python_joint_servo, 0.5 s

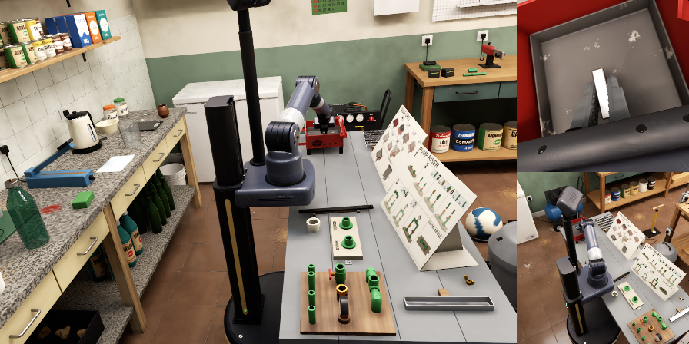R joints -74 79 41 27 24 141, 231 747 87, -1 63 -78, 100 3 1, 14. Torso joints 586. Base. Camera 191 -1397 914, -15 88 -44, 99 12 -10
arm.servo_j([-1.292, 1.387, 0.711, 0.469, 0.421, 2.463])
arm.gripper.move(0.014)
torso.move(0.586)
base.move(0.000, 0.000, 0.000)

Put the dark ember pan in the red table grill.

arm.servo_j([-1.294, 1.391, 0.705, 0.451, 0.424, 2.481])
arm.gripper.move(0.028)
